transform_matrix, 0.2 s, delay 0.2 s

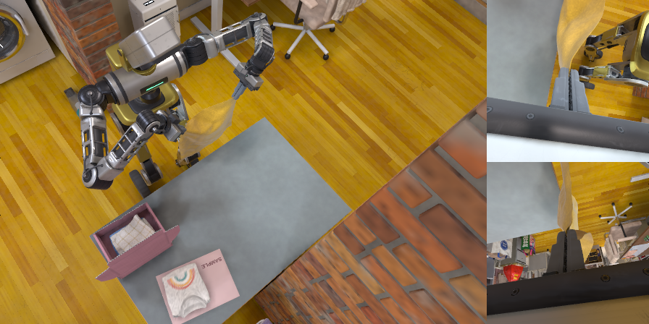R 317 -5 303, -4 56 -83, -100 -7 0, 2. L 298 253 299, 4 -57 -82, -100 -7 0, 2. Base. Camera 964 -306 1546, -30 30 -90, 57 81 8
right matrix: 0.059 -0.998 -0.038 0.317 -0.825 -0.070 0.561 -0.005 -0.563 -0.001 -0.827 0.303; gripper: 0.002
left matrix: 0.059 -0.997 0.040 0.298 -0.820 -0.071 -0.568 0.253 0.570 0.001 -0.822 0.299; gripper: 0.002
base: 0.000 0.000 0.000

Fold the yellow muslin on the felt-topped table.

right gripper: 0.000
left matrix: 0.060 -0.997 0.041 0.298 -0.820 -0.073 -0.568 0.253 0.570 0.001 -0.822 0.299; gripper: 0.000
